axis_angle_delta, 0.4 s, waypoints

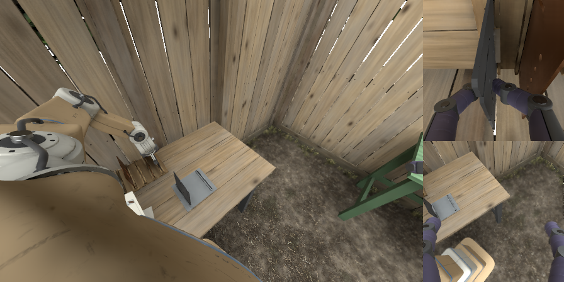R 363 -168 615, 49 47 -73, 62 -78 -8, 126, tips 0 -74 146, 0 74 147. L 298 644 120, 22 49 -85, -95 29 -8, 0, tips 0 4 145, 0 -9 146. Base. Head 36 46. Camera 80 50 771, 56 41 -72, 59 -81 0

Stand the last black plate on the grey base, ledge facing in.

right position: 0.0 0.0 0.0; rotation: -0.19 -0.98 -0.10 0.1
left position: 0.8 -2.3 5.0; rotation: -0.24 0.11 -0.96 0.6; thumb: 0.0 -2.3 -1.4; index: 0.0 3.4 -2.3
base: 0.0 0.0 0.0
